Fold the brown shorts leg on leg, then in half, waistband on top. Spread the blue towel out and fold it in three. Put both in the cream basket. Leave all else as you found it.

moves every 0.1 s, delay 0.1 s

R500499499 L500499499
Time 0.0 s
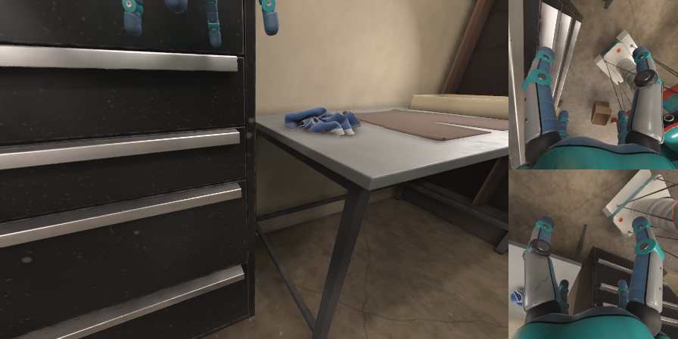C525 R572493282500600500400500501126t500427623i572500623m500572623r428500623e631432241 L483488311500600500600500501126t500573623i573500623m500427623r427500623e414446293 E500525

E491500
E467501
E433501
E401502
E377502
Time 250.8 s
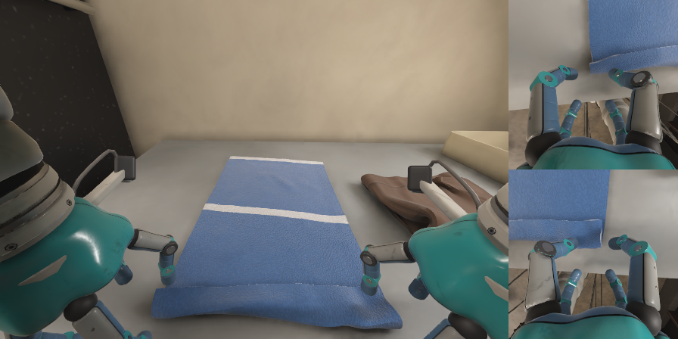C529 R536557274492599514567516428061t500463623i537500623m500537623r463500623e583453294 L466554276513598514573481565060t500537623i537500623m500463623r463500623e393480288 E500529

R497481511498500498500 L502482511497500502500
R498483510498500498500 L502484510498500502500
R500489506 L502489506
hold
hold
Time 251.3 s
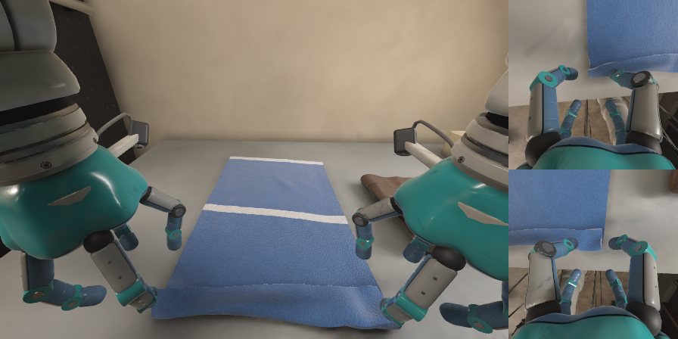C529 R535549279495599511568511427061t500463623i537500623m500537623r463500623e582442290 L467547281511599510574485566060t500537623i537500623m500463623r463500623e394472289 E500529

hold
hold
hold
R499499500 L500499500
L500500500
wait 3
R497502505494500499500t500495500i504500500m500504500r495500500 L506502504494500502500t500504500i504500500m500495500r495500500
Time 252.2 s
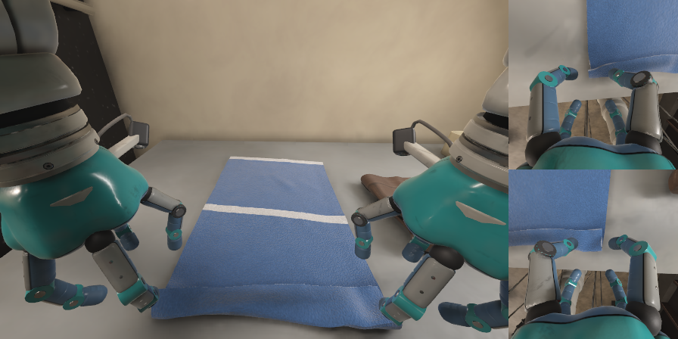C529 R535549279495599511568511427061t500463623i537500623m500537623r463500623e582442290 L467547281511599510574485566060t500537623i537500623m500463623r463500623e394472289 E500529

R494505511488500499500 L511505509489500504500
R491506514487500499500t500496500i504500500m500504500 L513506512487500504500t500504500
R490505514488500500500 L513506512487500503500
R490505513488500500500e500515506 L513506511488501503500
R491505513487500499500e503521507 L513506511488501503500e521508506
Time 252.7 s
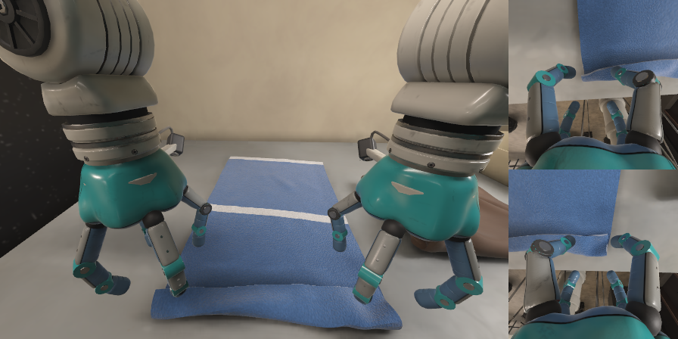C529 R531552284496600492568497426069t500458623i541500623m500541623r459500623e579443291 L472550286506599491574502567069t500541623i541500623m500459623r459500623e401475292 E500529

R492506513487499499500e504526508 L514506511487500503500
R491506513487499500500 L513507511488500503500
R491505513487500500500 L513507511488500503500
R492505511488500500500 L512506510488500503500
R495507505492500500500 L508507505492501502500
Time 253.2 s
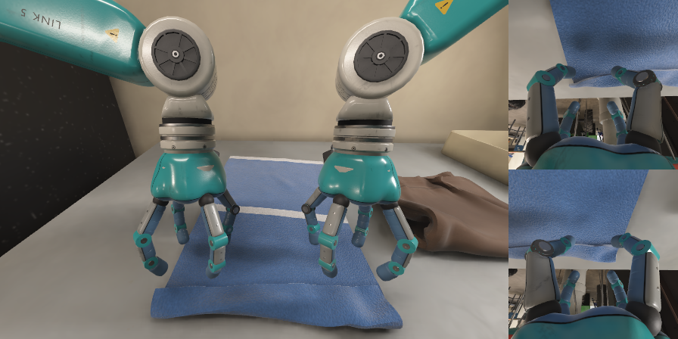C529 R527556291498595468568478430070t500458623i541500623m500541623r459500623e580456295 L480554292500595468574522564070t500542623i541500623m500459623r458500623e412480295 E500529

R498508500496500500500 L502509499496501501500
R500508498498500500500 L499509497
R500509498498500500500 L500508497499500500500
R500509498498500500500 L500509498498499500500
R500508497498500500500 L500508497498499500500
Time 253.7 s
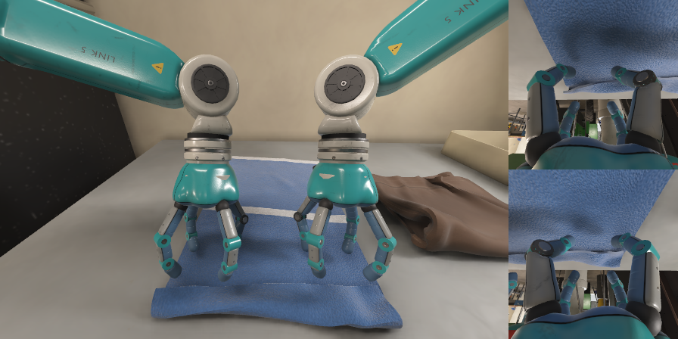C529 R525561292498591458568471432070t500458623i541500623m500541623r459500623e578465297 L482559292498591459574529560070t500542623i541500623m500459623r458500623e417486295 E500529

R499504490 L499504490499500500500
R499501483 L499500483
R500499480 L499499481
R500499480 L499499480
R499498480 L498499480
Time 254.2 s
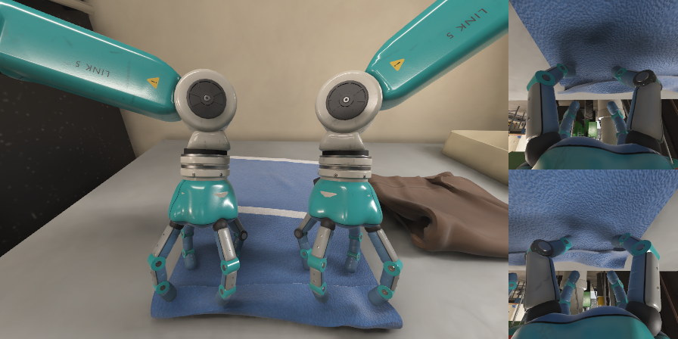C529 R525563286498590457568470433070t500458623i541500623m500541623r459500623e578466297 L481562286498590457574530560070t500542623i541500623m500459623r458500623e416488295 E500529

R499498481 L499498481
R499498481 L499497482
R500497482 L499497482
R500497482 L499497482
R499497482 L499497482
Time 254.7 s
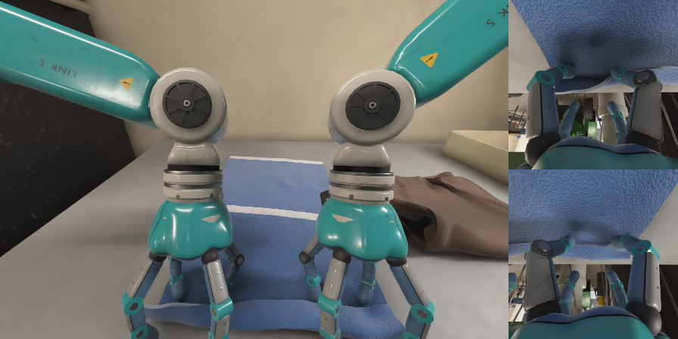C529 R525563276498590457568470433070t500458623i541500623m500541623r459500623e577464297 L481561276498590457574531560070t500542623i541500623m500459623r458500623e414488295 E500529

R499497482 L499496482
R499497483 L499496483
R500497483e493493500 L499497483
R500498483 L499498482
R499498482 L499498482
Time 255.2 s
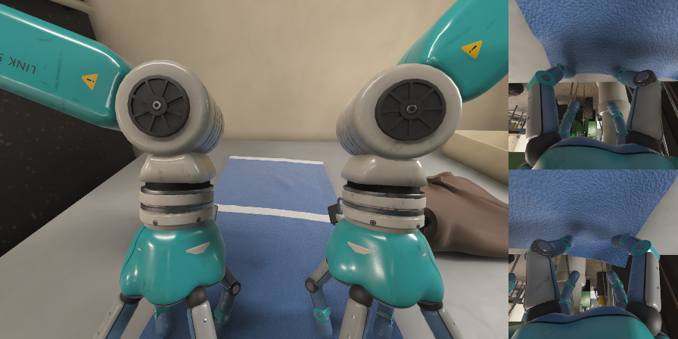C529 R524562267498590457568470433070t500458623i541500623m500541623r459500623e574461297 L480560267498590457574530560070t500542623i541500623m500459623r458500623e413488294 E500529

R499498483 L500497484
R500493490502500500500 L500493490502500500500
R500488497504500500500 L500488497504500500500
R500486500504500499500 L500486500504500500500
R500486500504500499500 L500486501504500500500
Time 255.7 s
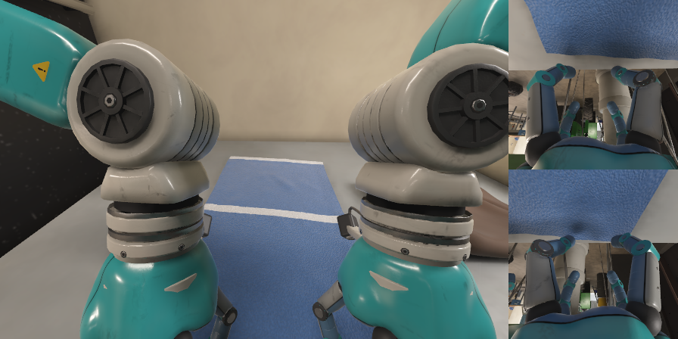C529 R524560261498591460568472432070t500458623i541500623m500541623r459500623e571456296 L480558261498591460574529561070t500542623i541500623m500459623r458500623e414486295 E500529

R501486500504500500500 L500486501504500499500
R501486501504500500500 L500486500504500499500
R500491500 L500491499
R499497499501500500500
R500499499 L500499500
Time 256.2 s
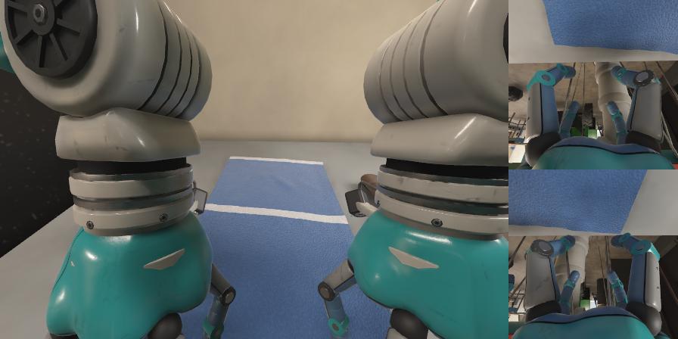C529 R524553261498594466568476430070t500458623i541500623m500541623r459500623e569448294 L480552261499594466574524563070t500542623i541500623m500459623r458500623e413480295 E500529

hold
hold
hold
E500507
E500527
E500549
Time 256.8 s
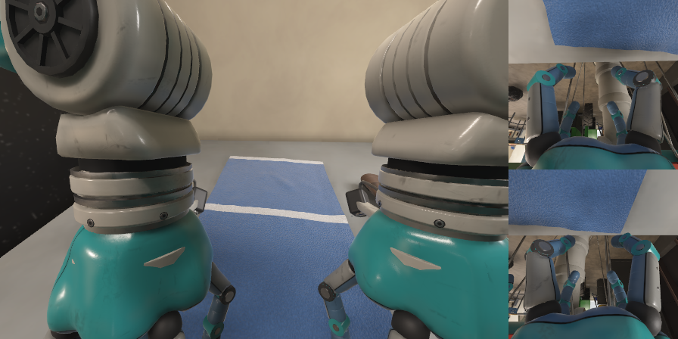C529 R524553261498594466568476430070t500458623i541500623m500541623r459500623e569447294 L480552262499594466574524563070t500542623i541500623m500459623r458500623e413480295 E500529

E500558
E500545
hold
hold
hold
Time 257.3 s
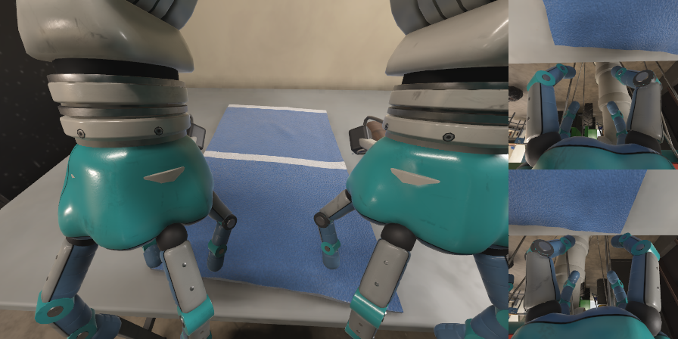C543 R524548262498594466567476430070t500458623i541500623m500541623r459500623e569442295 L480546263499594466574524563070t500542623i541500623m500459623r458500623e413475297 E500542

hold
hold
hold
R501500501503500500500t500503500i498500500m500498500r502500500 L499500502503501500500t500498500i498500500m500502500r502500500
R502501503505501499500i495500500m500495500r505500500 L497501506506501500500t500497500i495500500m500505500r505500500
R502502503507502499500t500512498i483500497m500483497r517500497 L495501508508501499500t500488498i483500497m500517497r517500497
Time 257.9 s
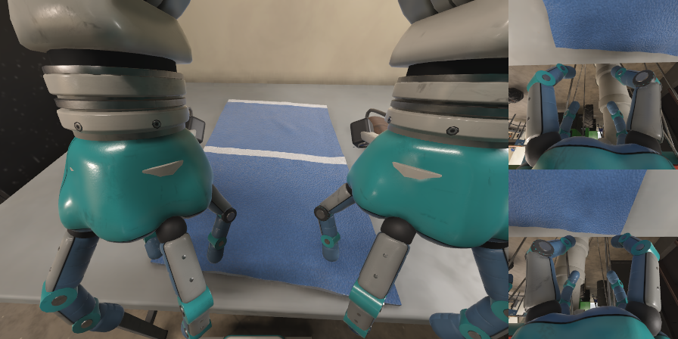C543 R524548263498595469567478429068t500459623i541500623m500541623r459500623e568441295 L480547264498595469575522563068t500541623i540500623m500459623r459500623e413475297 E500543

R502502503509502499500t500502500i497500500m500497500r503500500 L495502509509502499500t500498500i497500500m500503500r503500500
R504502504510502499500t500512497i485500496m500485496r515500496 L494503510509502499500t500488497i485500496m500515496r516500496e499491500
R504503504510502499500t500497500i505500501m500505501r495500501 L494504511510502499500t500503501i506500502m500495502r495500502e499492500
R504503504510502499500e477491493 L494503512511502499500r495500501
R504503504510502499500r491500502e485498497 L494503511510502499500i509500502r491500502
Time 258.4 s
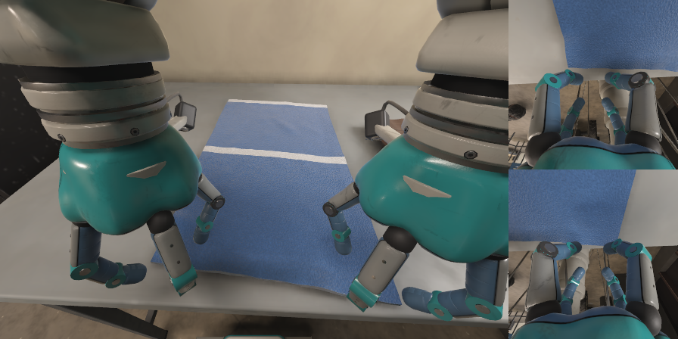C543 R526550266499599485564489424049t500468622i530500622m500530622r470500622e557433291 L477549270499599486577510563049t500533622i530500622m500470622r470500622e412470297 E500543

R504503503509502498500t500498501e496505502 L494503511510502500500m500496500
R503503504509502499500t500499501e502509504 L495503510509502500500
R502502504508502500500e503509504 L496502508508502499500
R501501503507502500500 L496501506506502499500m500499500
R501500501 L497500503503501500500
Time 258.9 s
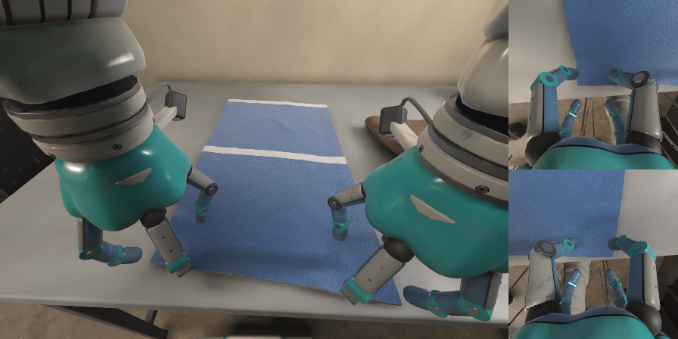C543 R528552269500600502561501421060t500463623i536500623m500536623r463500623e554435291 L474551276500600503579498561060t500537623i537500623m500464623r463500623e411469296 E500543

L499500501501500500500
hold
hold
R501506498 L502505498
R502513497 L505512497
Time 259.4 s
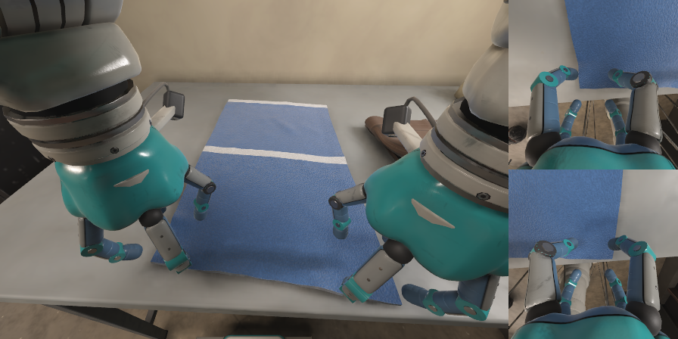C543 R528553269500600504561503421060t500463623i536500623m500536623r463500623e555437292 L473551277500600504580497561060t500537623i537500623m500463623r463500623e410469296 E500543

R502515496 L506515497
R502514496 L505514497
R501510497e499514504 L502510498
R500506499e497506502 L501506499
R500504499 L500504499
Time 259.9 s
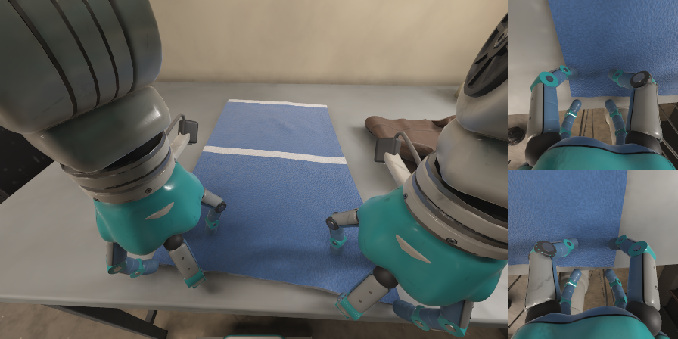C543 R529560268500600504561503421060t500463623i536500623m500536623r463500623e556446296 L475559276500600504580497561060t500537623i537500623m500463623r463500623e413475297 E500543

R500503499 L500503499
R500503500 L500503499
R500503499 L500503499
Ri501500501
hold
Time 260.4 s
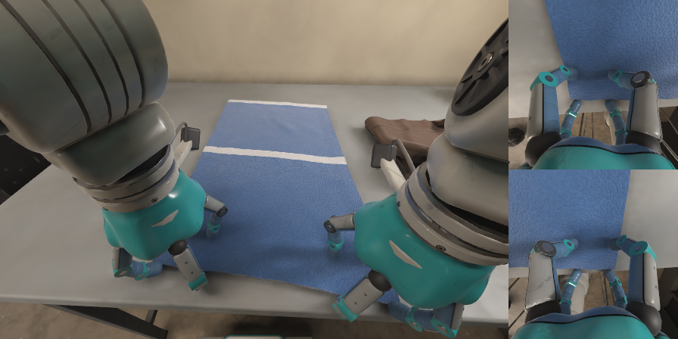C543 R529562268500600504561503421060t500463623i536500623m500536623r463500623e555448296 L476561276500600505580497561060t500537623i537500623m500463623r463500623e414477297 E500543

Rm500501501
hold
Rt500504500i497500501m500497501r504500501 Lt500496500i496500500m500504500r504500500
R501502501500500500500t500505500i496500500m500495500r505500500 L500501500500500500500t500495500m500505500r505500500
Rt500505500i495500500 L500502501i495500500r505500500
R501502502t500505500i495500500m500495500r505500500 L500502501t500495500i496500500m500505500r505500500
R500502502500500500500t500505500i495500500m500495500r505500500 L500501502500500500500t500495500i496500500m500505500r505500500
R500502502t500505500i495500500m500495500r505500500 L500501502t500495500i496500500m500505500r505500500
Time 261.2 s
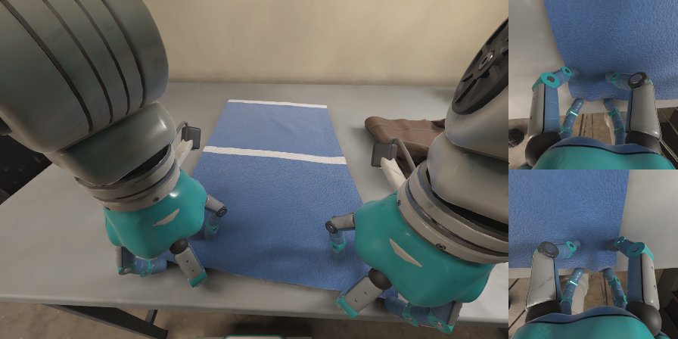C543 R529562268500600505561503421051t500468623i533500623m500532623r468500623e556448296 L476561277501600505580496560051t500532623i534500623m500468623r468500623e414477297 E500543

R501502502501500500500t500505500i496500500m500495500r505500500 L500502502501500501500t500495500i496500501m500505500r505500500
R501502503t500505500i496500500m500495500r505500500 L499501502t500495500i496500501m500505500r505500500
Rt500505500i496500500m500496500r505500500 L499501502t500495500i496500500m500505500r505500500
R501502503t500505499i496500500m500496500r505500500 L499502503500499500500t500495500i495500500m500505500r505500500
R502502503501500499500t500506500i496500501m500496500r505500500 L499502503501499500500t500495500i495500500m500505500r505500500
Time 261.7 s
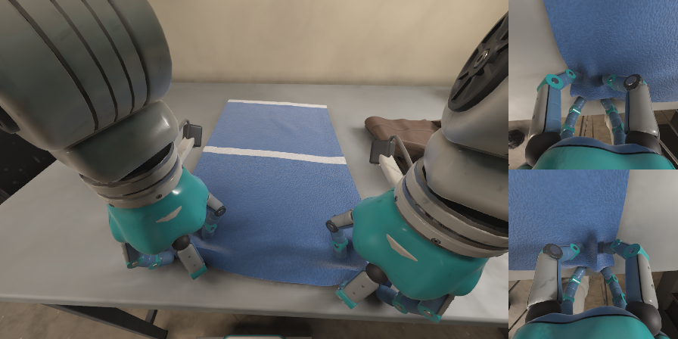C543 R529562270500600506561505421039t500473623i527500623m500526623r474500623e556448296 L476561278500600506580496560038t500526623i528500623m500475623r475500623e414477297 E500543

Ri497500501m500496500r505500500 L499502502501500500500t500495500m500505500r505500500
R502502502501501499500t500501500i497500501m500496500r504500500 L499502502501500500500t500494500i496500501m500505500r505500500
R502502502501501499500t500500499i496500500m500496500r505500500 L499502502t500494499i496500500m500505500r505500500
R502502502i495500500m500496500r505500500 L498502502501500501500t500494499i496500500m500505500r505500500
R502502502501500500500m500496500 L498502503502500501500t500499499i495500500m500505500r505500500
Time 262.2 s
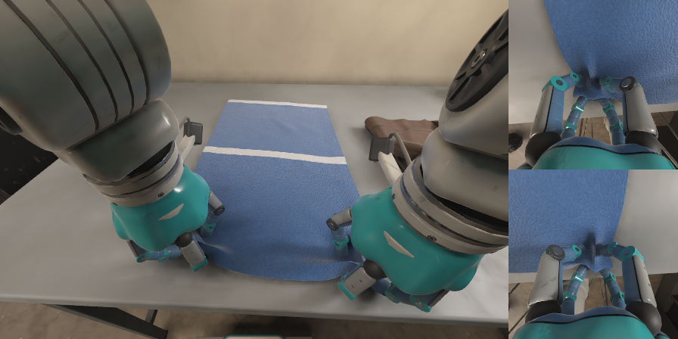C543 R529562271501600508561506421032t500475623i521500623m500520623r481500623e556448296 L477561279502600509580493560026t500521624i522500623m500482623r481500623e414477297 E500543

R502502503502500499500i496500500m500496500r504500500 L498502503502499501500m500505500r505500500
R501502502503501499500t500501500i496500500m500496500r504500500 L499502502502499500500i496500501m500505500r505500500
R501502502503501499500m500496500r504500500 L499502502503500500500i496500500m500505500r505500500
R501502502i496500501m500496501r504500501 Li495500500m500506500r505500500
R501502502501500500500r504500501 Li494500500m500506500r506500500
